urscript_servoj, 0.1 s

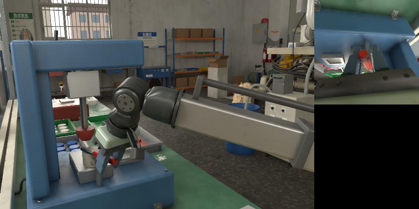R joints 39 104 201 213 -16 -78 32, 771 -664 189, 16 -48 -86, 95 32 0, 30. Camera 934 -29 477, -43 -88 -21, -90 44 -3
servoj([0.6851, 1.8224, 0.201, 0.213, -0.2744, -1.3698, 0.5539])
rq_move(175)

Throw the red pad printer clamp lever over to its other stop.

servoj([0.6819, 1.8253, 0.202, 0.214, -0.2831, -1.3852, 0.5662])
rq_move(78)
